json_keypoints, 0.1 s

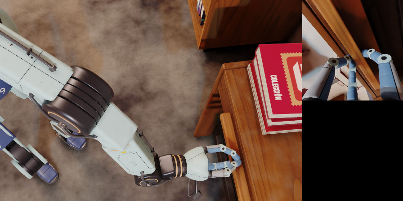R 645 261 72, 70 70 -14, -66 57 -49, 13, tips 0 -5 147, 27 16 146, -6 2 145. Camera 583 -58 1001, -23 32 -92, 79 61 1
{"arm": {"points": [560.5, 177.7, 89.3, 655.7, 252.1, 80.1, 633.8, 270.8, 64.0], "thumb": [0.0, -5.5, 146.6], "index": [27.4, 16.4, 146.5], "middle": [-5.6, 2.3, 144.9]}}

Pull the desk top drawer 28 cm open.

{"arm": {"points": [555.0, 172.8, 88.4, 653.9, 243.9, 80.8, 624.3, 269.0, 59.1], "thumb": [0.0, 23.0, 125.6], "index": [-7.9, -4.9, 124.8], "middle": [24.8, -14.3, 116.7]}}
